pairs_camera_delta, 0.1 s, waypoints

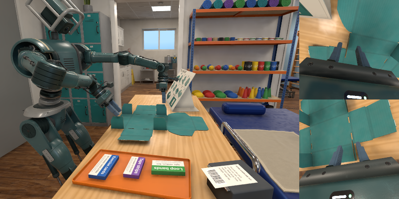R -167 64 917, 64 74 23, -8 36 -93, 39. L 92 6 1122, 5 98 21, -11 21 -97, 40. Base. Camera 386, -1 -97 -25

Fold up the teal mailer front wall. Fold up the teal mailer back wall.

R: position x=-13 y=+1 z=+1 rotation rx=-2.6 ry=+1.6 rz=-2.0 grip=+1 | L: position x=+0 y=+0 z=+0 rotation rx=-0.4 ry=+0.1 rz=-0.1 | base forward=+0 left=+0 turn_left=+0.0
